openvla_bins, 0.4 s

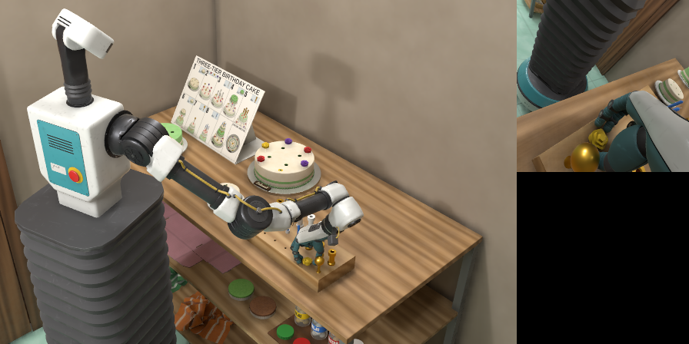R 149 265 2038, -1 82 57, -95 -19 25, 32, tips 15 24 125, 24 70 126, 6 70 125, -10 40 66, -21 39 59. Base. Camera 1443, 0 -82 -57

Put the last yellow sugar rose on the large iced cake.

129 128 128 128 129 127 52 128 133 128 128 122 128 128 124 128 128 128 128 128 128 128 128 128 128
